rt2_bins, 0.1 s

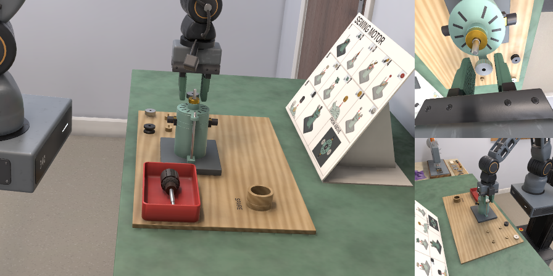R 442 143 940, -1 0 -100, -99 -14 1, 33. Base. Camera 505 -1205 1409, -2 92 -39, 99 5 8

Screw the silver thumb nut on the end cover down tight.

0 128 128 128 128 129 174 165 128 128 128
